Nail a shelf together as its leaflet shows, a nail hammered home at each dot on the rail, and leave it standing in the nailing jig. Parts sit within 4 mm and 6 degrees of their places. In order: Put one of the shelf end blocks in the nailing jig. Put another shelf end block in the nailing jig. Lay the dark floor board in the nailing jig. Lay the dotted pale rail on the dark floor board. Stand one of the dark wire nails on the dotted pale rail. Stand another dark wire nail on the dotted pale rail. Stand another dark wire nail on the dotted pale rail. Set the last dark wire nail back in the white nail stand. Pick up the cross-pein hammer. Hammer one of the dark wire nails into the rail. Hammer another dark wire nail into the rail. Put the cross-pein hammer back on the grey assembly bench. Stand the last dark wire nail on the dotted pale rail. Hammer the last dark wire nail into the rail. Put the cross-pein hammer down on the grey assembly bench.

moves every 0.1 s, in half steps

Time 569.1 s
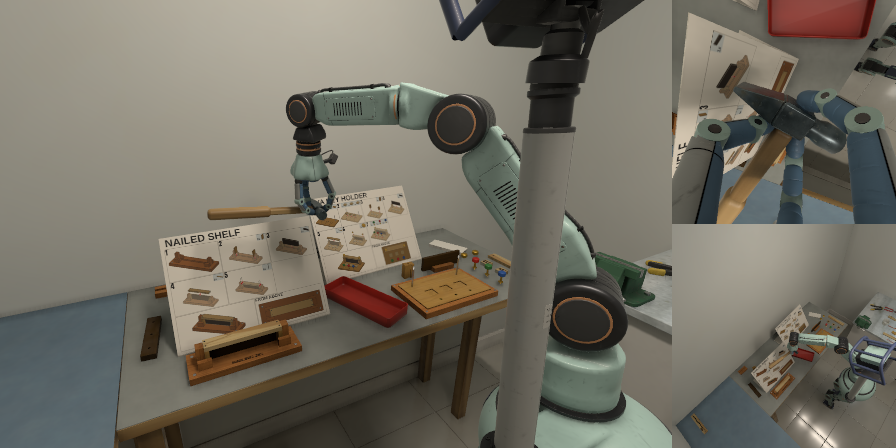C521 R486573475501600509533508406026t500484644i534502646m498514641e556515420

hold
hold
hold
hold
Rm520473474
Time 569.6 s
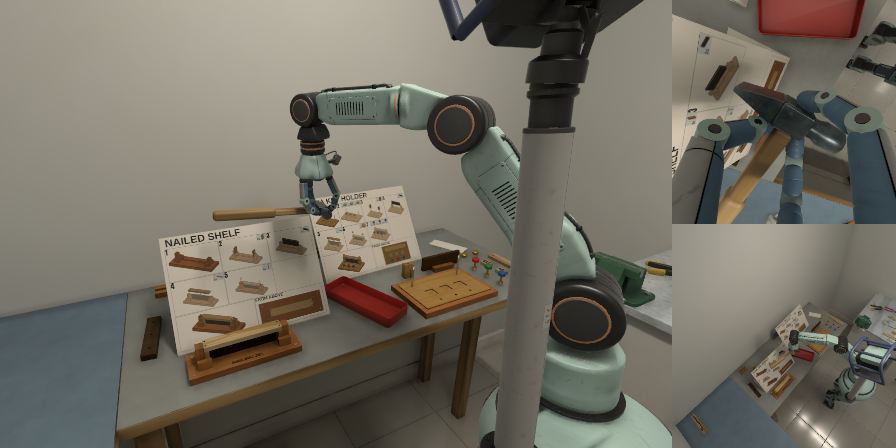C521 R487573475503600506534505406026t500484644i534502646m498514641e557515421

R503498499
R504498500
R504498500
hold
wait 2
B504500500
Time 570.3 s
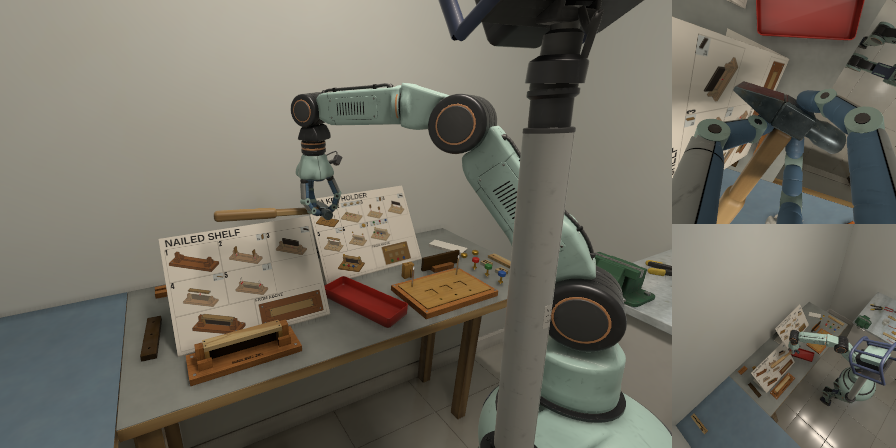C521 R488573475503600506534505406026t500484644i534502646m498514641e557515421

B514500500
B527500500
R497500507498500499500 B540500499
R497502507 B551501499
B557501499
